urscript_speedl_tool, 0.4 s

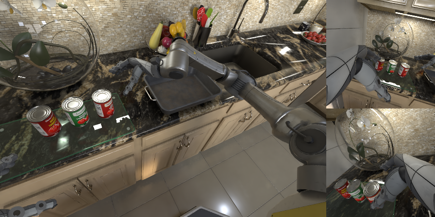R -124 428 478, -71 61 -35, -50 -9 86, 104, tips 9 -10 133, 25 110 136, 6 113 136, -11 113 131. L -223 361 90, 32 65 69, 82 18 -54, 104, tips 9 10 133, 25 -112 135, 6 -113 135, -11 -113 131. Camera 619, 8 77 64, 99 -11 0

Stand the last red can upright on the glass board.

speedl(in_tool([-0.018, -0.044, -0.094, 0.00, 0.00, 0.00]), a=5) # right
rq_move(0) # right
set_thumb([0.000, 0.000, 0.000]) # right
set_index([0.000, 0.000, 0.000]) # right
set_middle([0.000, 0.000, 0.000]) # right
set_ring([0.000, 0.000, 0.000]) # right
speedl(in_tool([0.000, 0.000, 0.000, 0.00, 0.00, 0.00]), a=5) # left
rq_move(0) # left
set_thumb([0.000, 0.000, 0.000]) # left
set_index([0.000, 0.000, 0.000]) # left
set_middle([0.000, 0.000, 0.000]) # left
set_ring([0.000, 0.000, 0.000]) # left
